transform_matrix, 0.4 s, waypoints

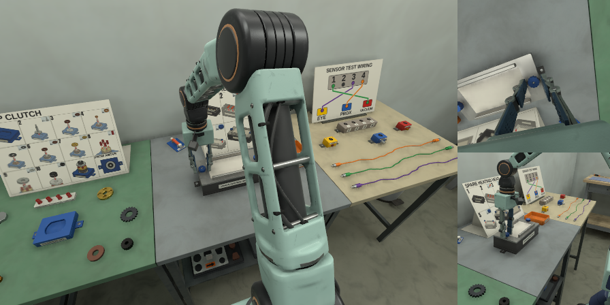R 543 44 95, 0 1 -100, 8 100 1, 39. Base. Camera 0 110 650, 71 -22 -67, -30 -95 0
matrix: -0.997 0.083 -0.003 0.543 0.083 0.997 0.008 0.044 0.003 0.007 -1.000 0.095; gripper: 0.039
base: 0.000 0.000 0.000

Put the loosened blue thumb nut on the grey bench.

matrix: -0.546 0.838 -0.007 0.543 0.838 0.546 -0.005 0.044 0.000 -0.008 -1.000 0.095
